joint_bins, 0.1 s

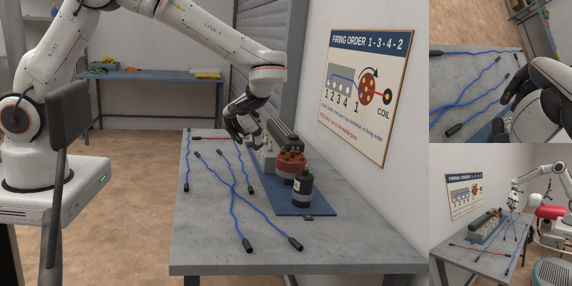R joints -3 27 91 -111 -91 57, 606 185 144, 27 23 -93, -64 77 0, 14, tips 24 41 155, 24 91 156, 9 62 105, -14 57 94, -31 55 85. Torso joints 521. Base. Camera 582 -747 474, -7 94 -33, 99 9 4

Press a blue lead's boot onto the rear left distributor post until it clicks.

122 138 114 114 113 132 26 128 128 128 128 128 128 128 128 128 128 128 128 128 128 128 128 128 128 128
